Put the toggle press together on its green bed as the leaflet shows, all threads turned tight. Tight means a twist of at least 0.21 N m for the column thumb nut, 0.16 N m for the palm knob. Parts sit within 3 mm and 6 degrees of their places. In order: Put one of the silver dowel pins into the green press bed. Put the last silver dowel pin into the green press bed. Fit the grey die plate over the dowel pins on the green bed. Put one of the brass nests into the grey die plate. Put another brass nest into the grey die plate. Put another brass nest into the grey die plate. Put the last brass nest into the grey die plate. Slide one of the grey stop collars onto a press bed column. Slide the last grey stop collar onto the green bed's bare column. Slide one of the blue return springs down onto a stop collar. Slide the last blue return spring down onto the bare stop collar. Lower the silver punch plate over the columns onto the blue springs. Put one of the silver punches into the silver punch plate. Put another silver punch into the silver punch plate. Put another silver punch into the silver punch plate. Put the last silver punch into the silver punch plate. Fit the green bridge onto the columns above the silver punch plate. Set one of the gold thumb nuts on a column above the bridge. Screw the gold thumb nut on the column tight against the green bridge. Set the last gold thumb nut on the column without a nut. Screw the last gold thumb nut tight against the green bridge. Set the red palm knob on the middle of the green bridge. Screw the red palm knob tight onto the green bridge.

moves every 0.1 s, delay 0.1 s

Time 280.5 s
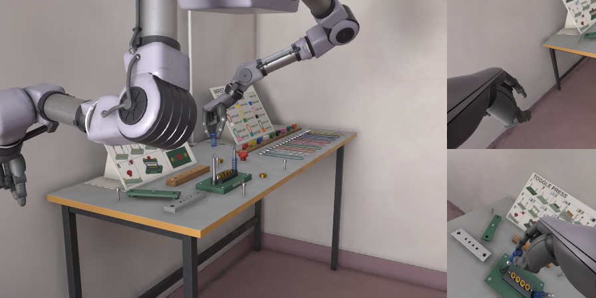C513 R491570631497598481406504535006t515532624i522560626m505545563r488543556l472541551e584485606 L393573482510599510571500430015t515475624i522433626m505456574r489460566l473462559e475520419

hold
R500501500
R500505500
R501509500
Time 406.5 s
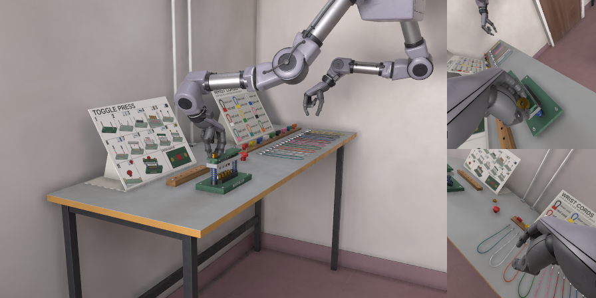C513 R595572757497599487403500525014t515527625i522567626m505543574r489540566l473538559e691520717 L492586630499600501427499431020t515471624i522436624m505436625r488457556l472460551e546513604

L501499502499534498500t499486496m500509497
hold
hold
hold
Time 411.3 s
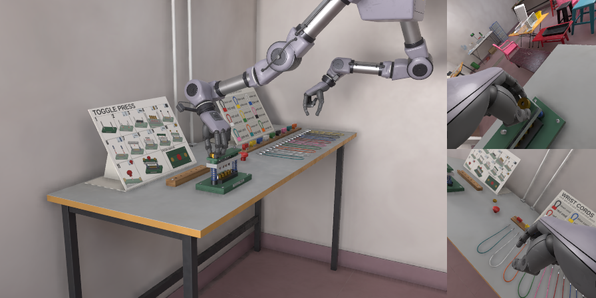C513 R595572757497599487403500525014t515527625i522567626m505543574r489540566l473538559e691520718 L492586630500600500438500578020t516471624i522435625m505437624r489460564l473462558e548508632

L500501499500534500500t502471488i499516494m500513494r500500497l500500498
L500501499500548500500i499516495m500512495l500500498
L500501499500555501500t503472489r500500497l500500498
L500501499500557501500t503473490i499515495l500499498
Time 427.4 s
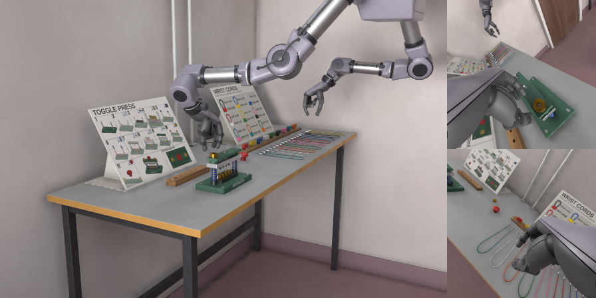C513 R596572757497599487403500525014t515527625i522567626m505543574r489540566l473538559e691520718 L488582638500600500435500424039t516480624i523426625m505427625r489460564l473462558e545511607

L487508524501481500500r500500502
L487510523500481500500r500500501
L488513522500482500500
L490516519500484501500
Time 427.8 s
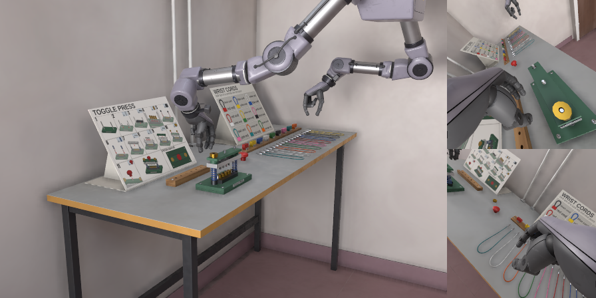C513 R596572757497599487403500525014t515527625i522567626m505543574r489540566l473538559e691520718 L483586648501600500458500409040t515481624i523426625m505426625r489460566l473462559e542509613

L494517512500487501500
L497512506500492501500
hold
hold
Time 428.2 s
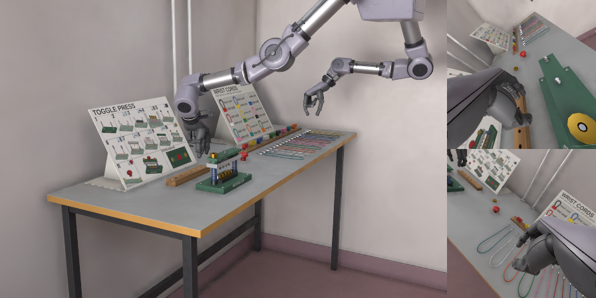C513 R596572757497599487403500525014t515527625i522567626m505543574r489540566l473538559e691520718 L481591653501600500474500404040t515481624i523426625m505426625r489460566l473462559e541507617

L500500500
B500499500
B504493500
B511482500
B519469500
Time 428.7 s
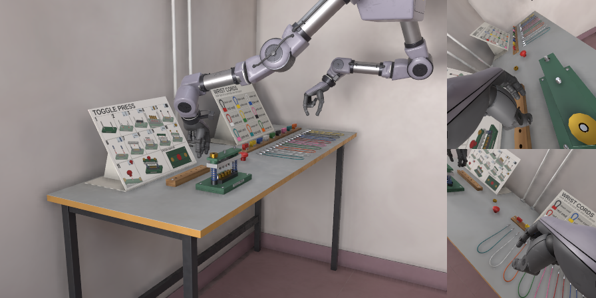C513 R596573757497599487403500525014t515527625i522567626m505543574r489540566l473538559e691520719 L481591653500600500473500404040t515481624i523426625m505426625r489460566l473462559e541507618

B525458500
B530451500
B532448500
B531449500
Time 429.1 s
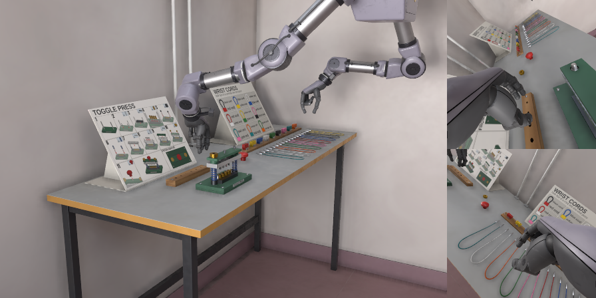C513 R595573776497599487403500525014t515527625i522567626m505543574r489540566l473538559e690520737 L480591672500600500473500404040t515481624i523426625m505426625r489460566l473462559e541507637

B528454500
B523462500
B516473500
B508486500
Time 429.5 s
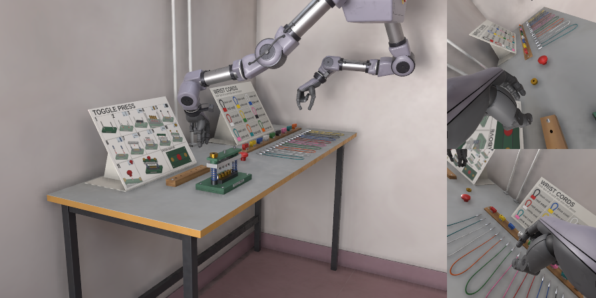C513 R594572800497599487403500525014t515527625i522567626m505543574r489540566l473538559e690520760 L479591696500600500473500404040t515481624i523426625m505426625r489460566l473462559e540507660

hold
hold
hold
hold
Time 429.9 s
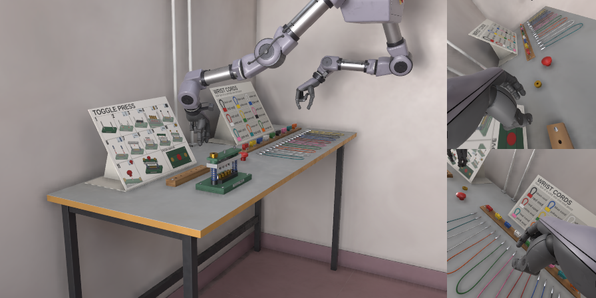C513 R594572803497599486403500525014t515527625i522567626m505543574r489540566l473538559e690520765 L479591699500600500473500404040t515481624i523426625m505426625r489460566l473462559e540507664

hold
hold
L503504504500494500500
L507507509500489500500
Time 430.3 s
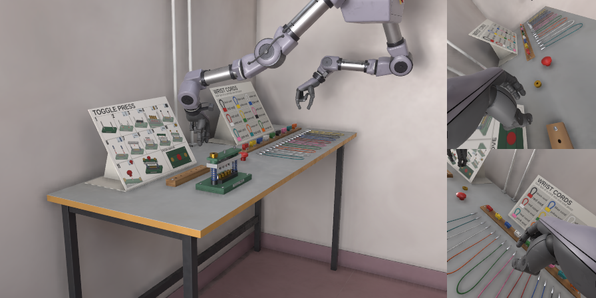C513 R594572803497599487403500525014t515527625i522567626m505543574r489540566l473538559e690520764 L479591699500600500473500404040t515481624i523426625m505426625r489460566l473462559e540507664

L510510511500485500500
L509509511500483500500
L508509511500482500500
L508509511500481500500
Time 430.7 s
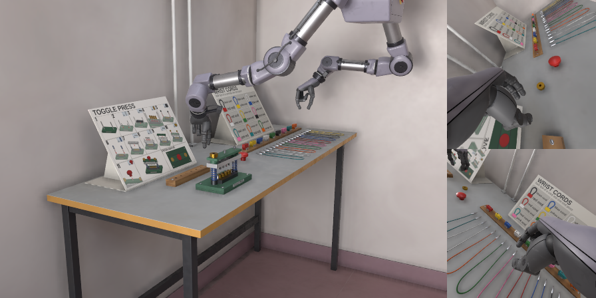C513 R594572803497599487403500525014t515527625i522567626m505543574r489540566l473538559e690520764 L483594704500600500493500400040t515481624i523426625m505426625r489460566l473462559e549515662

L508509511501482501500
L509508510501482501500
L509509510500482500500
L508509510500482500500
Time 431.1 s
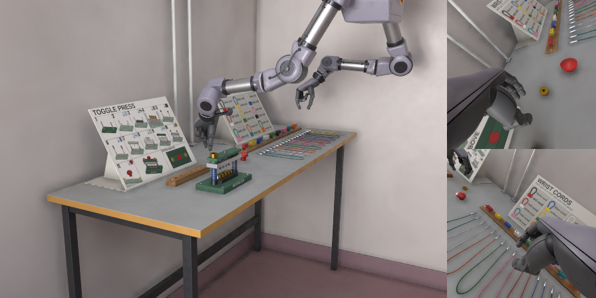C513 R594572803497599487403500525014t515527625i522567626m505543574r489540566l473538559e690520764 L486598708500600500521500402040t515481624i523426625m505426625r489460566l473462559e560521662

L507509510500482500500
L508508510500482501500
L509509511500482501500
L509510511499482500500
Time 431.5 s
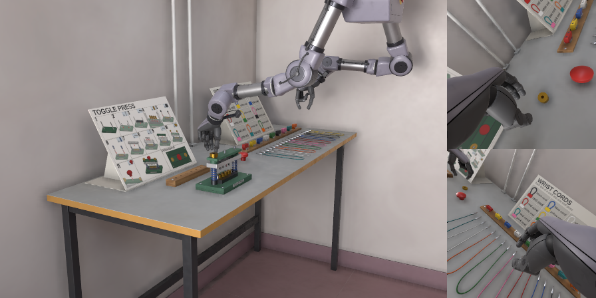C513 R594572803497599487403500525014t515527625i522567626m505543574r489540566l473538559e690520764 L489602712500600500546500411040t515481624i523426625m505426625r489460566l473462559e569524664

L508509510499482500500
L509509511500482500500
L509509511500484501500
L507508510500488501500
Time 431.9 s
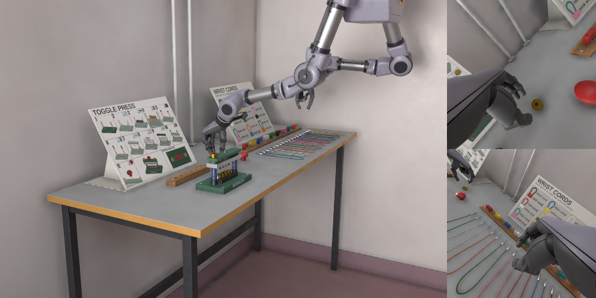C513 R594572803497599487403500525014t515527625i522567626m505543574r489540566l473538559e690520764 L493606717501600500568500427040t515481624i523426625m505426625r489460566l473462559e576526670

L504505506500493500500
hold
hold
hold
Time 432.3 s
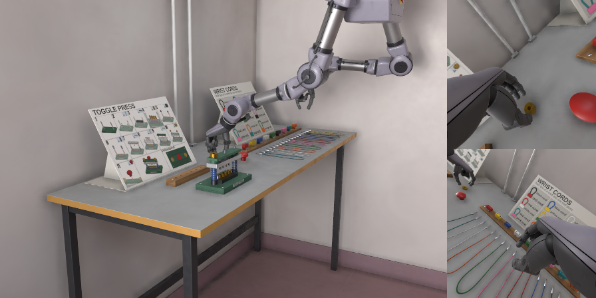C513 R594572803497599487403500525014t515527625i522567626m505543574r489540566l473538559e690520764 L495608719501600500576500435040t515481624i523426625m505426625r489460566l473462559e579525673

hold
hold
L500500499
hold
L500500499
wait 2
L501507501
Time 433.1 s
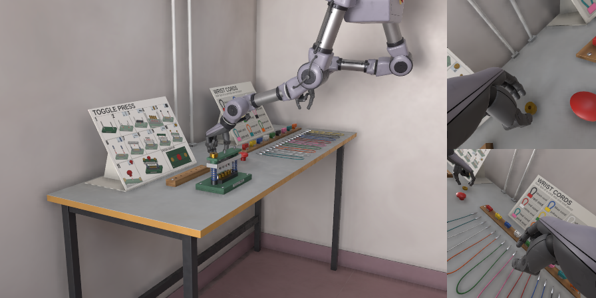C513 R594572803497599487403500525014t515527625i522567626m505543574r489540566l473538559e690520764 L495608719500600500576500435040t515481624i523426625m505426625r489460566l473462559e579526673

L502513501
L502514502
L501511501
L501507501
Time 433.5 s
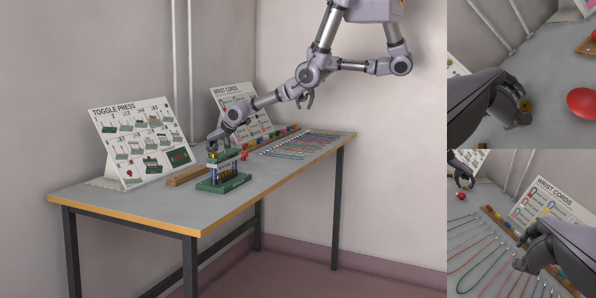C513 R594572803497599487403500525014t515527625i522567626m505543574r489540566l473538559e690520764 L496612719501600500576500435040t515481624i523426625m505426625r489460566l473462559e577525674

L500504500
L500502500
hold
hold
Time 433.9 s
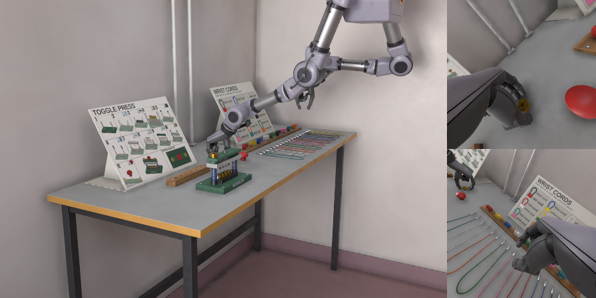C513 R594572803497599487403500525014t515527625i522567626m505543574r489540566l473538559e690520764 L496614719501600500576500435040t515481624i523426625m505426625r489460566l473462559e576524675

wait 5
Lt500496500i500502500m500503500
L499500500t500495500i500504500m500504500
Lt500495500m500504500
Lt500496500i500504500m500504500
Lt500496500i500504500m500504500
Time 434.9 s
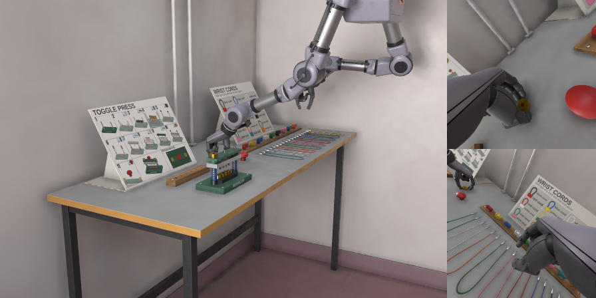C513 R594572803497599487403500525014t515527625i522567626m505543574r489540566l473538559e690520764 L496614720501600500576500435032t515476624i523430625m505429625r489460566l473462559e576524675

Lt500496500m500504500
Lt500496500i500504500m500504500
Lt500496500i500504500m500504500
Lt500501500m500505500
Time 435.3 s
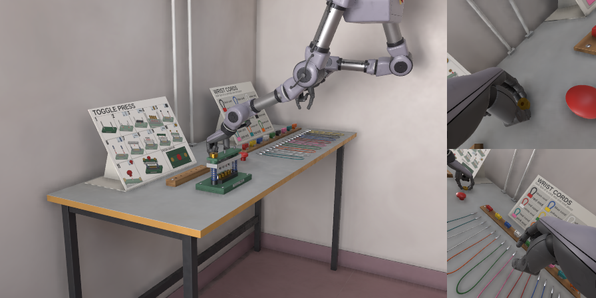C513 R594572803497599487403500525014t515527625i522567626m505543574r489540566l473538559e690520764 L496614719501600500576500435023t515472624i522434625m505434625r489460566l473462559e576524675

Lt500497499i500501500m500501500
Lt501489497i500503499m500503498r500500498l500500499
Lt502482495i500505498m500505497r500500497l500500497
Lt502482495i500506498m500507497
Lt501484495i499508498m500508497r500500497
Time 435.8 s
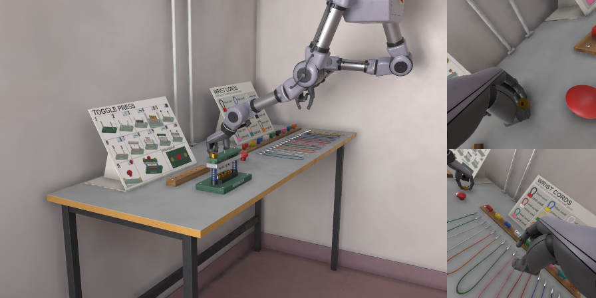C513 R594572803497599487403500525014t515527625i522567626m505543574r489540566l473538559e690520764 L496614719501600500576500435020t515470624i522435625m505435625r489460564l473462558e576524675

Lm500509497r500500497l500500498
Ll500500498
Lr500500497l500500498
Ll500499498
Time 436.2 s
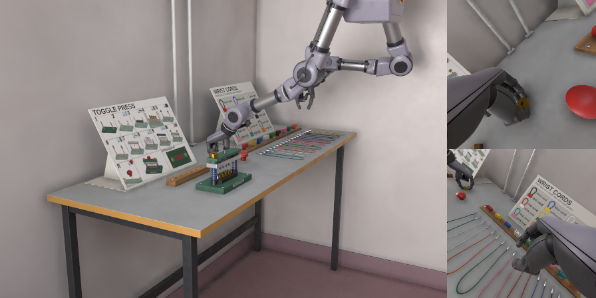C513 R594572803497599487403500525014t515527625i522567626m505543574r489540566l473538559e690520764 L496614719501600500576500435020t515470624i522435625m505435625r489460561l473462555e576524675

hold
Lr500499498l500499498
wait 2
Lt501485496r500499499l500499499
hold
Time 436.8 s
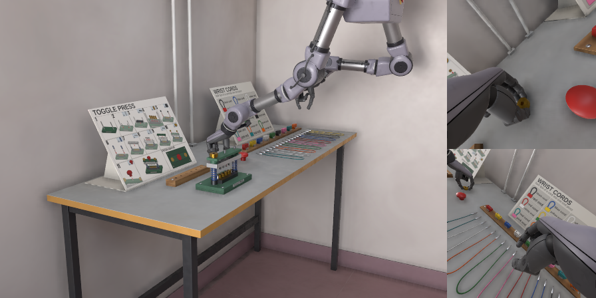C513 R594572803497599487403500525014t515527625i522567626m505543574r489540566l473538559e690520764 L496614720501600500576500435020t515470624i522435625m505435625r488459557l473461552e576524675

hold
L500498500r500499499
L500495500
L500493500
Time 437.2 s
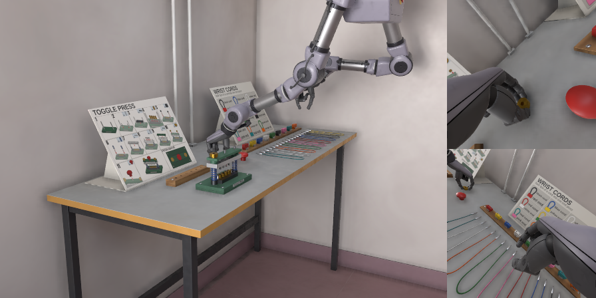C513 R594572803497599487403500525014t515527625i522567626m505543574r489540566l473538559e690520764 L496614719501600500576500435020t515470624i522436625m505435625r488458556l472460551e576524675

L501491498
L503486490500498500500
L505481480500495500500
L508476468500492500500
